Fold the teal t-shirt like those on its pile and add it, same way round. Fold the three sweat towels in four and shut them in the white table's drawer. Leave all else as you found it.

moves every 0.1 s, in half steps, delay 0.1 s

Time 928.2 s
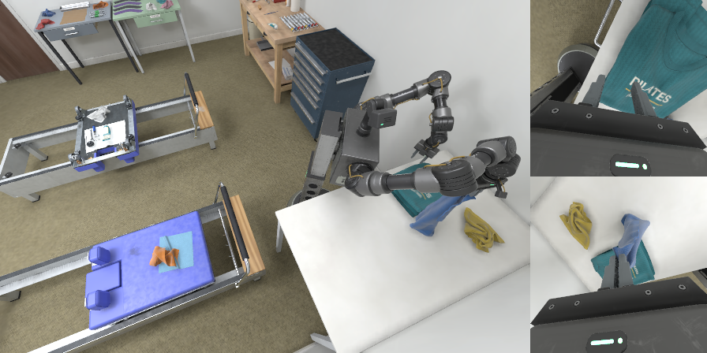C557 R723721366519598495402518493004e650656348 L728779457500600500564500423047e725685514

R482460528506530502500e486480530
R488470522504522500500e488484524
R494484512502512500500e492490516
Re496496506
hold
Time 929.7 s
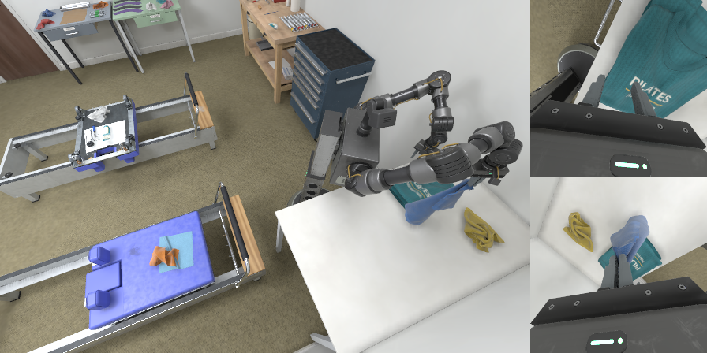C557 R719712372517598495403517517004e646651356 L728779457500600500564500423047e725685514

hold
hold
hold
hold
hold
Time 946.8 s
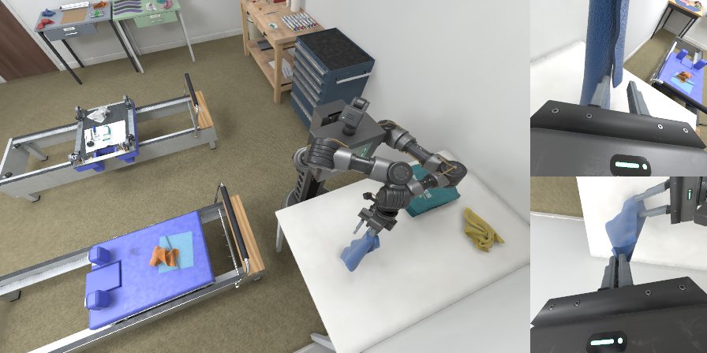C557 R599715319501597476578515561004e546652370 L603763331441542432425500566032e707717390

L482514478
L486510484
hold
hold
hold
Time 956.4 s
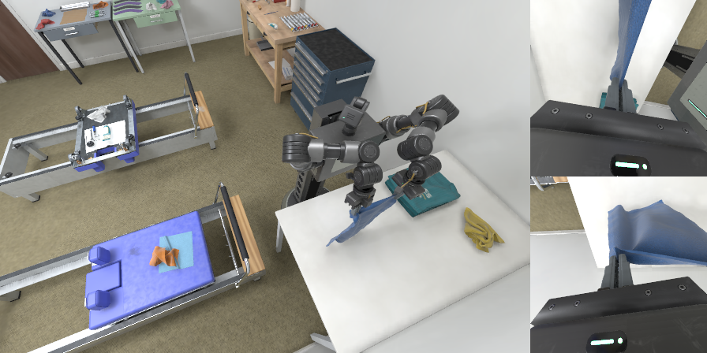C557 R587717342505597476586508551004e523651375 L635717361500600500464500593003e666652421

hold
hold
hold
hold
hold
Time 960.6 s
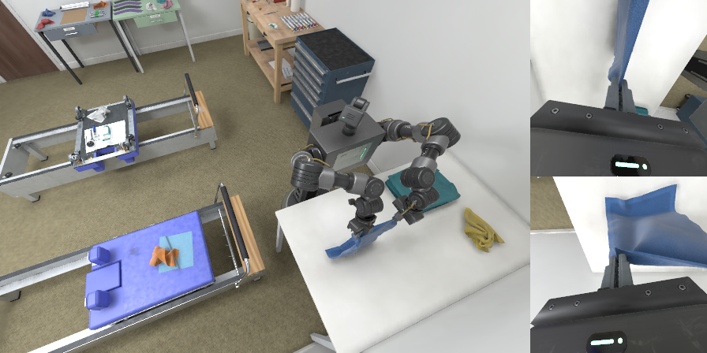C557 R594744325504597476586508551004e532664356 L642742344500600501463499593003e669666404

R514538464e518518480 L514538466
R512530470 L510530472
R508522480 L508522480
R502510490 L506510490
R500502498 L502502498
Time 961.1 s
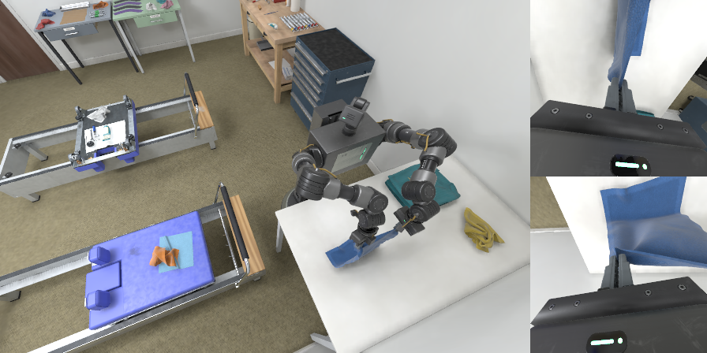C557 R597753317504597477586508551004e537669350 L645751336500600501463499593003e668673398

hold
hold
hold
hold
hold
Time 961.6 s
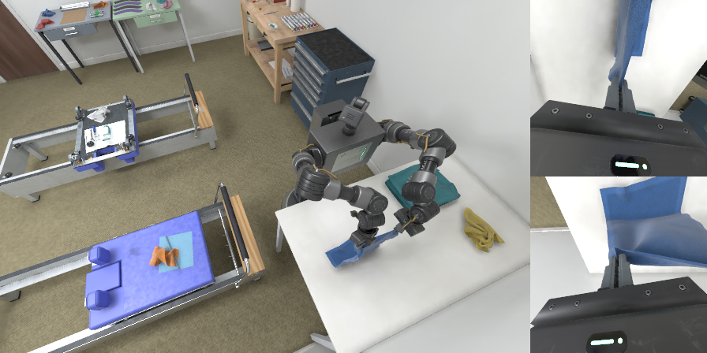C557 R598753317505597476586508551004e537670350 L645751336500600500463500593003e668674397

hold
hold
hold
R504506492500500500500 L504504494498500498500
R508514482500498500500 L506512486494500498500
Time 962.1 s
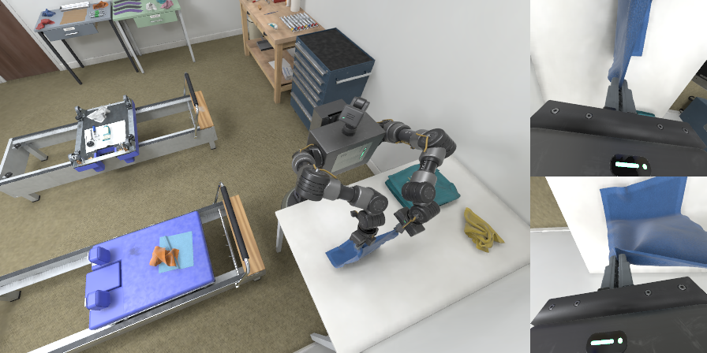C557 R598753317505597476586508551004e537670350 L645751336500600500463500593003e668674397

R512524472502498500500e512526478 L510520476490498496500
R514530464502498500500e512538468 L514526468486498496500
R516536460502498500500 L514528464486498496500
R518534458502496498500 L514528464486498496500
R516534460 L514526466486496496500
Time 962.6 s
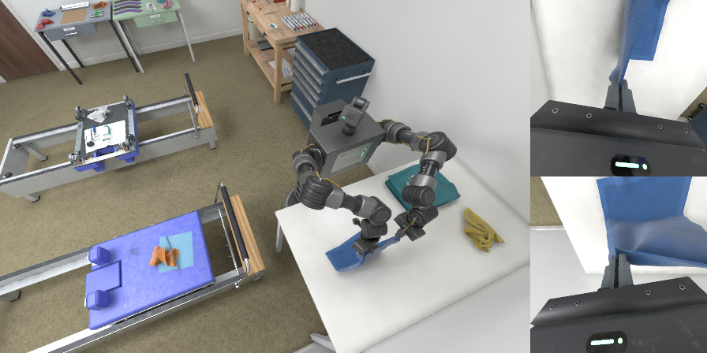C557 R601760309505597478584508553004e541676344 L648756329503600492462509592003e670677395

R516532462502496500500 L514528468484496496500
R518532464 L514528468486496494500
R518532462502496500500e524542478 L514528468486498494500
R518534460 L514528468488498496500
R516534460502496500500 L514528468488496498500e512530484
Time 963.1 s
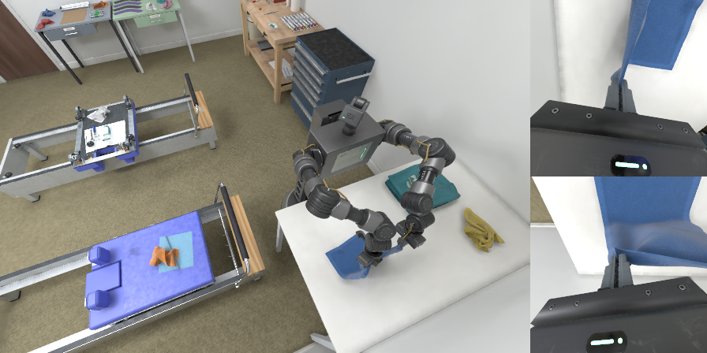C557 R606768299506598480582506556004e547685339 L651764321508598480460521589003e671682392

R518530460502496500500 L514528468488496498500e512532482
R518532464502496500500 L516530472488496496500
R512530476502494500500 L508528484488494496500
R502528494502492498500 L498526500486492496500
R492518514502494498500 L486516522488494494500
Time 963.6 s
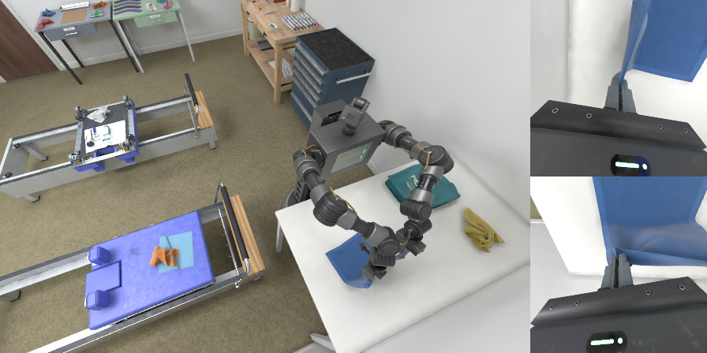C557 R610777290506598483580505560004e555693336 L655772313511595471457531585003e673689388

R484510532502494498500 L478508540492494496500
R480506542 L476506548496494496500
R478510542 L476512548498496498500
R478516540500498500500 L478518546498496498500
R478518540 L478520544496496498500
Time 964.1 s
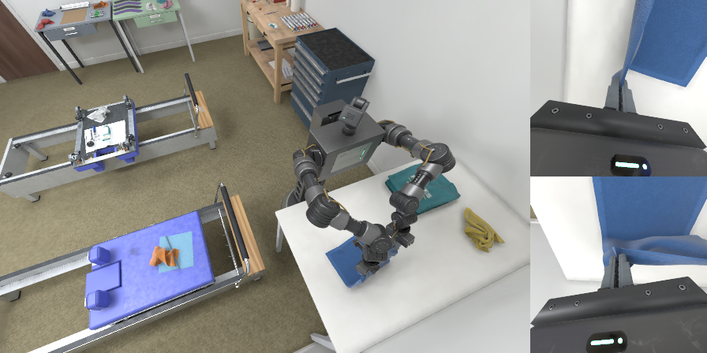C557 R606781297508598484578504563004e548694335 L650775322517592466454538580003e674687390

R478520540e470500500 L478522544496496498500
R478522540500498500500 L478522544498496498500
R480524540 L478526544498498498500
R482526536502498500500 L480528542496500496500
R484528534502498500500 L480532540496500496500
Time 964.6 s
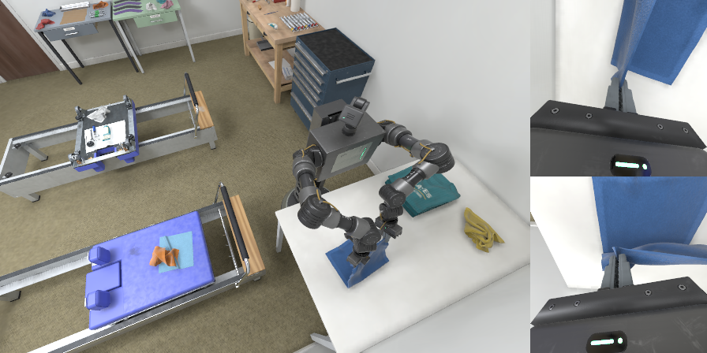C557 R600786307508598484577504564004e540695334 L644781333519591463453541578003e673687390

R484528532500498500500 L482532538496500498500
R484528530500498500500 L482536536496500498500
R486532530 L484538534496500498500
R486534528 L484542532496500498500
R488536524500498500500 L486542528494500498500e486540482
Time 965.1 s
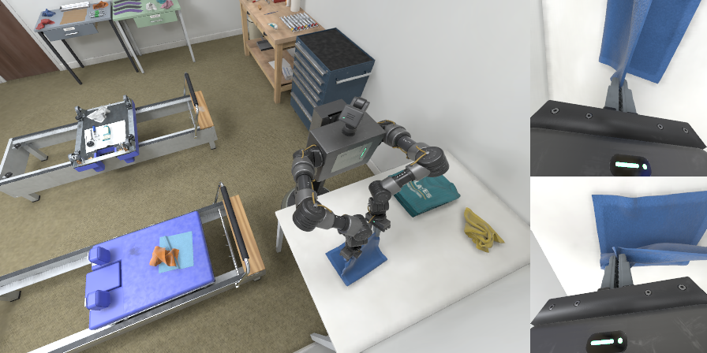C557 R596794315508598484576504565004e536699333 L639790343521589460454545576003e669690387

R488538522 L486546526494500496500e482546480
R490540520e492538490 L488546522496500498500
R492532514e490538490 L492538516496500498500
R494524510e496524494 L494526512496500498500
R498512506e500508498 L498514508
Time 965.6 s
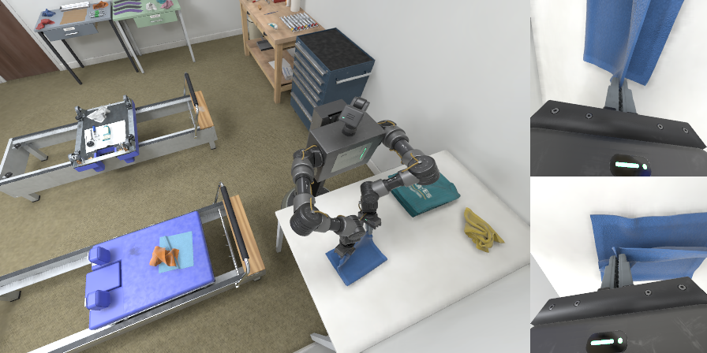C557 R593804321508598484575504566004e534707331 L635802349523587457455549575003e664700383

hold
hold
hold
hold
R500498498 L500498498
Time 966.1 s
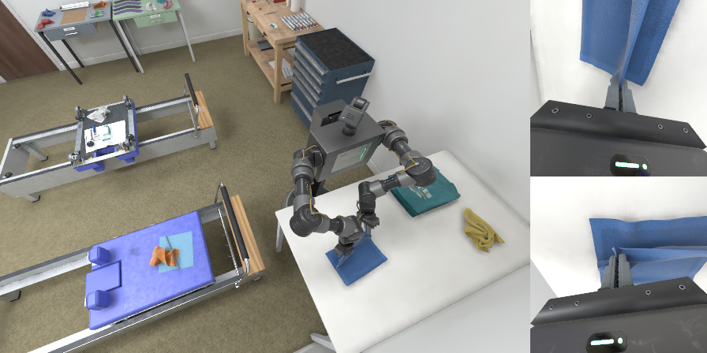C557 R593805321508598484575504566004e534708331 L635803350523587456455550574003e662701383

R502490496 L502488496
R504480492 L504476490
R506466486 L508460484502498500500
R510458482 L512450478
R512454480 L514446474502500502500
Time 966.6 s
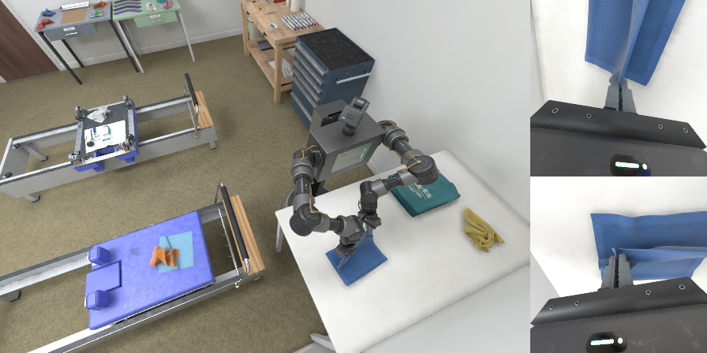C557 R594801320508598484575504566004e533706331 L636799348523587456455549574003e664698384

R514454476 L516448470502500502500
R514458472 L518452468
R516460470 L518452464
R516462468 L520456464502500502500
R516462466 L522458462
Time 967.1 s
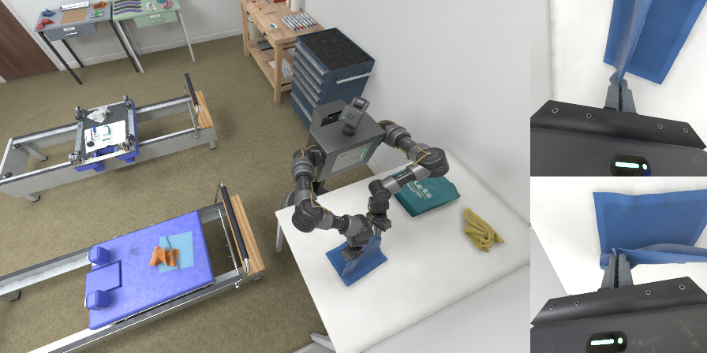C557 R597790313508598485575504566004e535700333 L640786340523588458454547575003e671690387

R518464466498502500500e520478506 L522460460502502502500
R520466464498502498500e522478506 L522462458
R520468462498502498500 L524464456500502502500
R520472460498502498500 L526468454500502502500
R522478458498502498500 L526474452502502500500
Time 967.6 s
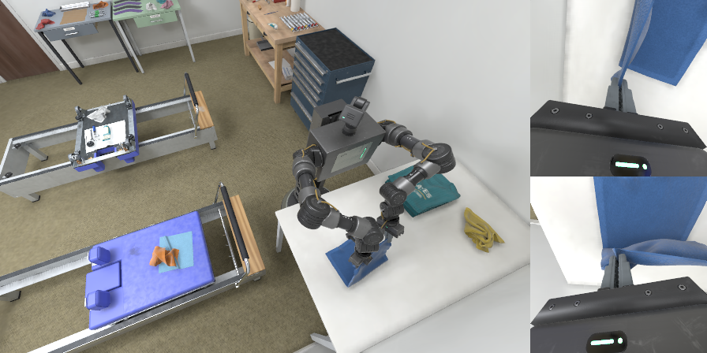C557 R602781304509598484576504565004e540695334 L646776329520589460454545577003e675687390

R524484454496502498500 L528482450502504500500
R524496452496502500500 L528496448500504502500
R526508450496504500500 L528506446498504502500
R528518450496504500500 L528516448
R526526452496504500500 L524522452496504500500
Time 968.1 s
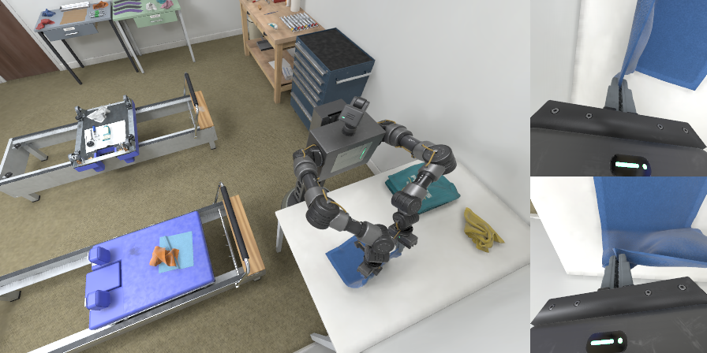C557 R609778292509598481578505563004e550696334 L653772316518590460456543578003e677689389

R516528468 L514528470
R504530490 L504532492498500500500
R490524516502496500500e484504498 L490526520500496500500
R478518536504494498500 L476520544502494498500
R474514546504496500500 L472516554e492488504
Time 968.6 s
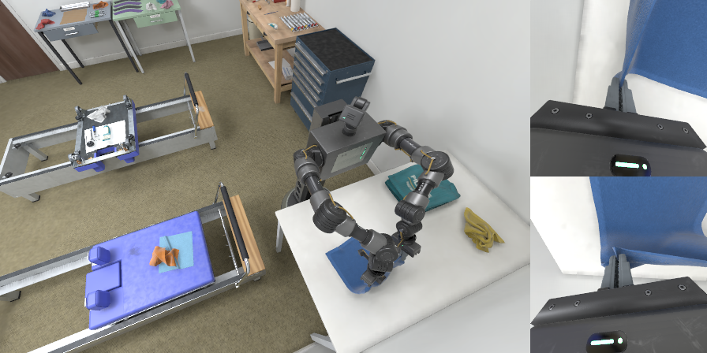C557 R612785286509598480578505562004e555701333 L656780311518590459456544578003e677695386

R474516550504498502500 L470520554502496498500
R476520550504498502500 L474522552502496500500
R476522548504498502500 L476526550502496500500
R476524546504498502500 L476526550500496500500
R476524544504498502500 L474528550
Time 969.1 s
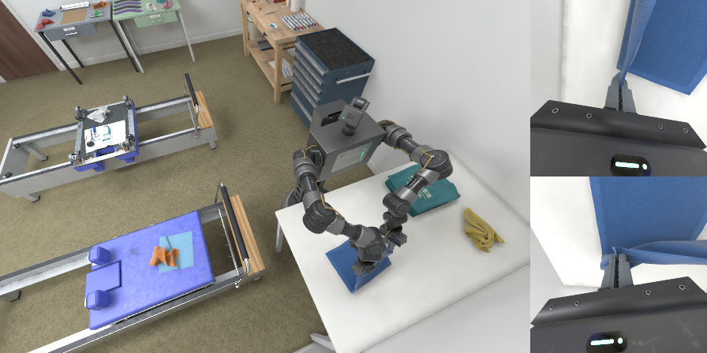C557 R605790299509598483577504564004e545701332 L649785324520590461454544577003e675694386

R478526544 L474530546498498498500
R478528542500498500500e476508498 L476534544
R480530540e478510498 L476538544496500498500
R480530536500498500500e480512498 L478536542496500498500
R482532536 L480538542496500498500
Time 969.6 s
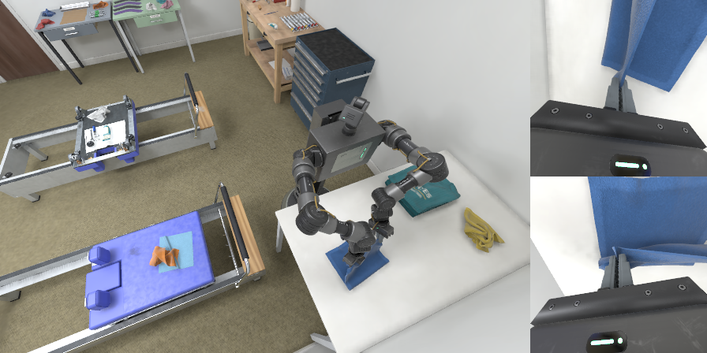C557 R599797310508598484576504565004e539704331 L642793336522589460453546576003e672697385

R482534534502498500500 L480542540
R484536534 L482544536496500498500
R486536532 L482544534
R488530524 L488536528496500498500
R492520516 L492526520
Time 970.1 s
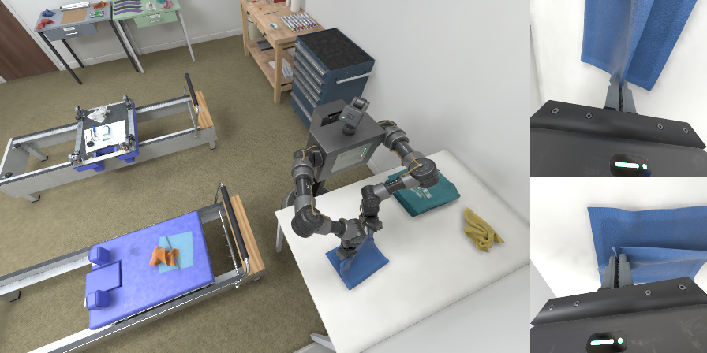C557 R595806318508599485575504566004e535709330 L637804346523587457454549574003e666704382

R496510510 L496516510
R500504504 L498506504
hold
hold
hold
R498504504502502500500 L500504504498500498500
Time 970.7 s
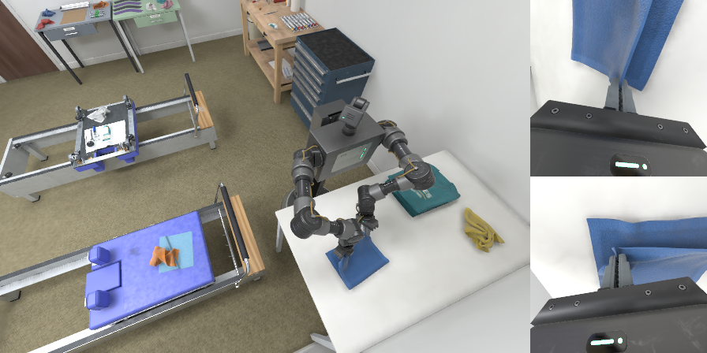C557 R594809321508599485575504566004e535711330 L635808349523587456454549574003e663707381

R498510508506504502500 L500512508
R496518512508508504500 L498520514496502496500
R496524514512510504500 L496526516496502494500
R496530514514512506500 L496530516494502494500
R496532512516512506500e522514496 L496528512494502496500
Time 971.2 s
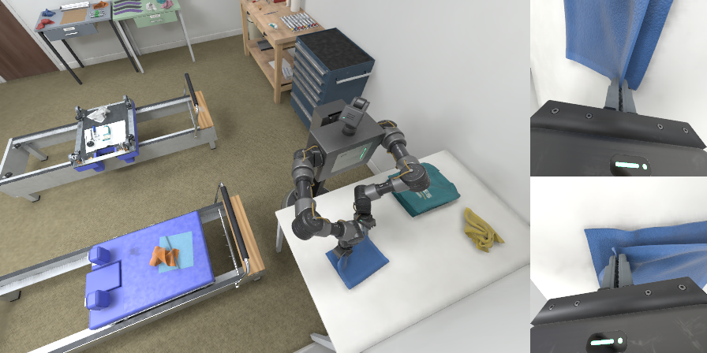C557 R593813323505600491579502561004e536714329 L635813352525585454457553573003e660710380

R498526510514508506500e518514496 L496524510494500498500
R500518506510506504500e512514498 L498518506496500498500e488524496
R500512504 Le500522496
R500506502502502500500
hold
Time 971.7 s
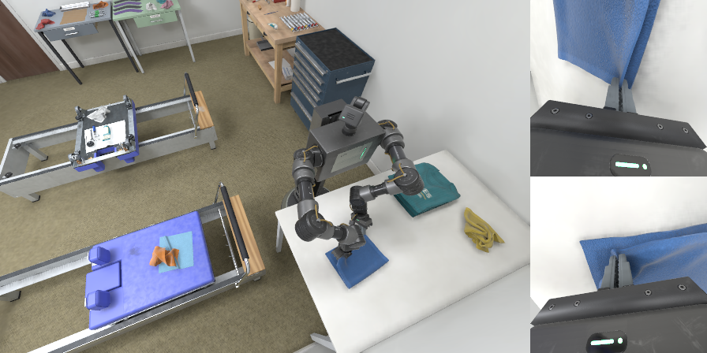C557 R592818325500600499583500556004e540717328 L634817353527583451458556572003e656716379

hold
hold
R496506502502500502510 L500500500
R494508504502500502512
R492508504
R490502500500500500509
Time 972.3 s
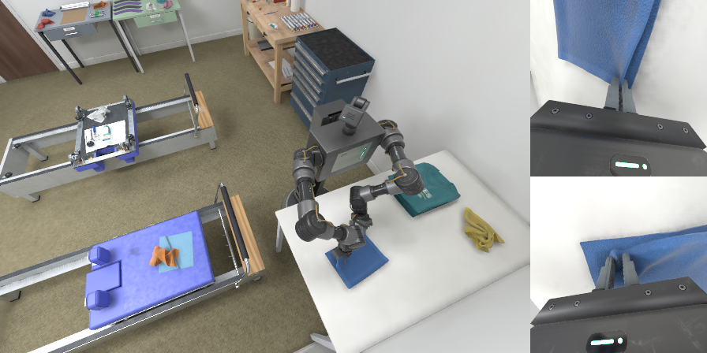C557 R592819325500600500583500556015e540717328 L634817353527583451458556572003e656716379

R488502500
R488502498500500500508 L500500500
R488502498
R488502500500500500508
R488500500
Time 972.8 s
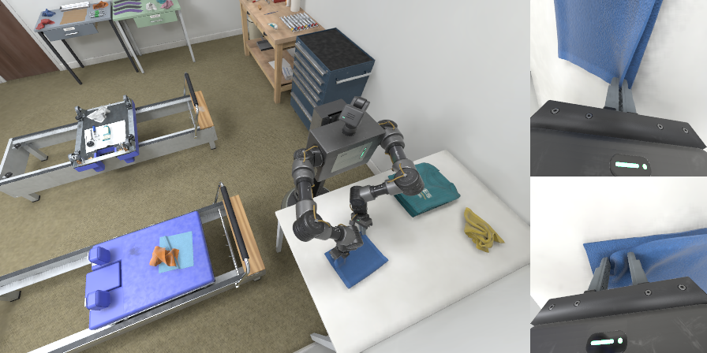C557 R589819325500600500583500556039e538717328 L634817353527583451458556572003e656716379

R490500500500500500506
R492500498
R492502498
hold
hold
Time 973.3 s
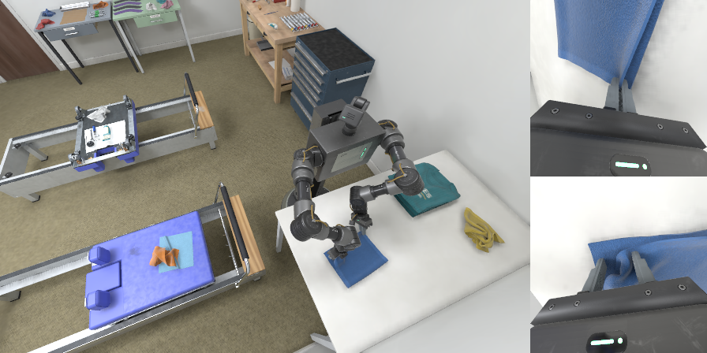C557 R587819325500600501583500556046e535717328 L634817353527583451458556572003e656716379

hold
R500500500
R500496500
R500492500
R500490500498500500497
R500488498
R500486498
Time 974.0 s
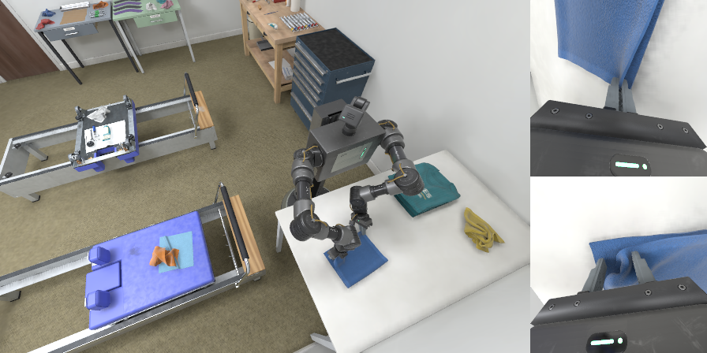C557 R587817324500600500583500556046e535717329 L634817353527583451458556572003e656716379

R502488498500500502491
R502488498
R502488498
R500488496500500500491
R498488496
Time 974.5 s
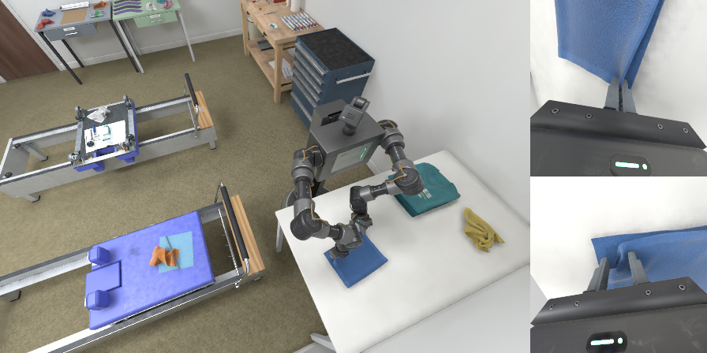C557 R587814324499600500583501556034e535714329 L634817353527583451458556572003e656716379

R498490494
R498492494500500500484
R498494492
R498496490
R498500488500500500492
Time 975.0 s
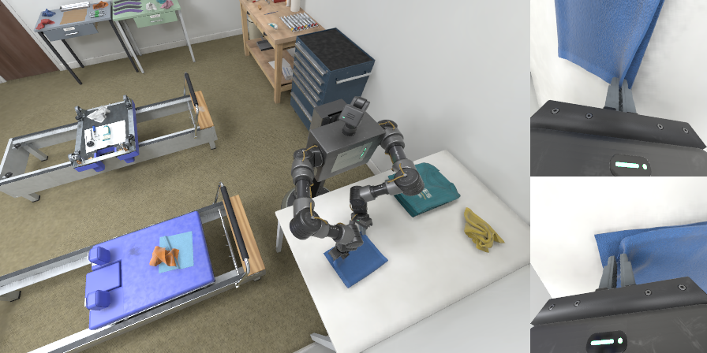C557 R586812322499600500583501556008e534713329 L634817353527583451458556572003e656716379

R498506492
R498510496
R498512498
R500512498
R500512500
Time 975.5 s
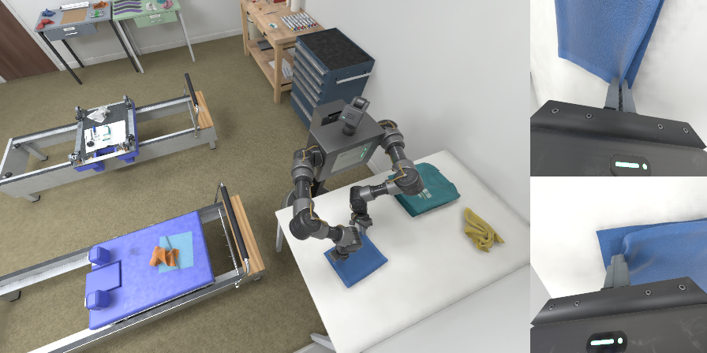C557 R586813320499600500583501556000e534714329 L634817353527583451458556572003e656716379

R500510500
R500512500
R500512500
R500512502
R500512502
